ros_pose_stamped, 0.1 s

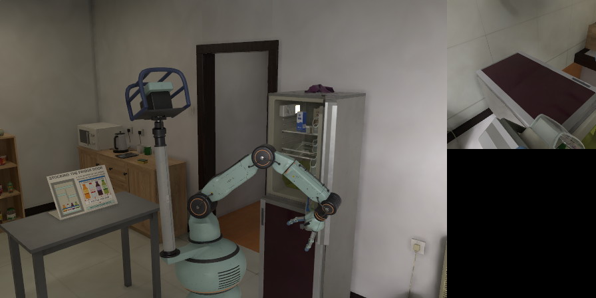R -309 -385 998, 62 -5 -78, 69 -44 58, 142, tips 0 -82 147, 71 41 147, -71 41 147. Base. Camera -1460 849 1761, 81 -55 -21, -56 -83 0
pose: {position: {x: -0.3086, y: -0.3854, z: 0.9979}, orientation: {x: 0.805, y: 0.492, z: 0.268, w: 0.195}}
gripper: {position: 0.1421}
thumb: {thumb_x: 0.0000, thumb_y: -0.0823, thumb_z: 0.1467}
index: {index_x: 0.0707, index_y: 0.0410, index_z: 0.1468}
middle: {middle_x: -0.0715, middle_y: 0.0413, middle_z: 0.1465}
base: {forward: 0.0000, left: 0.0000, turn_left: 0.000}

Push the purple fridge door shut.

pose: {position: {x: -0.3252, y: -0.4078, z: 1.0091}, orientation: {x: 0.820, y: 0.415, z: 0.295, w: 0.263}}
thumb: {thumb_x: 0.0000, thumb_y: -0.0824, thumb_z: 0.1461}
index: {index_x: 0.0702, index_y: 0.0402, index_z: 0.1473}
middle: {middle_x: -0.0715, middle_y: 0.0412, middle_z: 0.1466}
base: {forward: 0.0002, left: 0.0001, turn_left: 0.000}
